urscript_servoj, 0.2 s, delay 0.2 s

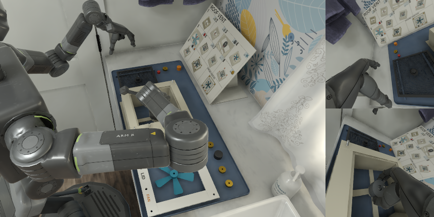R joints 97 38 -114 114 53 -45 60, 446 -66 47, -1 0 -100, 82 58 0, 43, tips 14 18 124, 24 76 125, 6 76 125, -10 43 56, -22 42 51. L joints 41 29 -11 111 30 -106 20, 504 271 148, 0 0 -100, -100 0 0, 96, tips 15 12 123, 24 -105 124, 6 -106 125, -10 -40 66, -22 -39 60. Torso joints 347. Base. Camera 38 -630 822, 42 53 -74, 80 -61 2
servoj([1.6952, 0.6578, -1.9950, 1.9974, 0.9187, -0.7863, 1.0528]) # right
rq_move(141) # right
set_thumb([0.014, 0.018, 0.124]) # right
set_index([0.024, 0.076, 0.125]) # right
set_middle([0.006, 0.076, 0.125]) # right
set_ring([-0.010, 0.043, 0.056]) # right
set_little([-0.022, 0.042, 0.051]) # right
servoj([0.7151, 0.5069, -0.1952, 1.9380, 0.5322, -1.8566, 0.3538]) # left
rq_move(0) # left
set_thumb([0.015, 0.012, 0.123]) # left
set_index([0.024, -0.105, 0.124]) # left
set_middle([0.006, -0.106, 0.125]) # left
set_ring([-0.010, -0.040, 0.066]) # left
set_little([-0.022, -0.039, 0.060]) # left
set_torso([0.347])
set_base([0.000, 0.000, 0.0000])

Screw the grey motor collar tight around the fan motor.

servoj([1.5758, 0.4381, -1.8472, 1.9790, 0.8336, -1.5126, 1.9174]) # right
rq_move(179) # right
set_thumb([0.017, 0.037, 0.120]) # right
set_index([0.023, 0.065, 0.124]) # right
set_middle([0.005, 0.066, 0.123]) # right
set_little([-0.021, 0.042, 0.051]) # right
servoj([0.7170, 0.5068, -0.1956, 1.9364, 0.5325, -1.8570, 0.3534]) # left
set_ring([-0.010, -0.040, 0.067]) # left
set_little([-0.021, -0.039, 0.060]) # left
set_base([0.000, 0.000, -0.0001])
